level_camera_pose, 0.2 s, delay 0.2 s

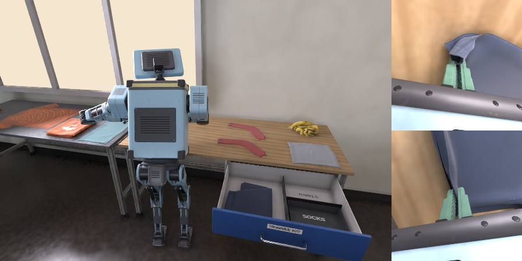R -305 818 1590, -21 96 20, 27 -14 95, 7. L -475 820 1636, 18 98 9, 24 -14 96, 5. Base. Camera 1031, -1 44 90, 100 3 0
R424705648479596520527486595007 L381705659518598509524486596005 B500500500

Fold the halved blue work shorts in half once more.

R425697652477595519527487595005 L382698663517598508525488596007
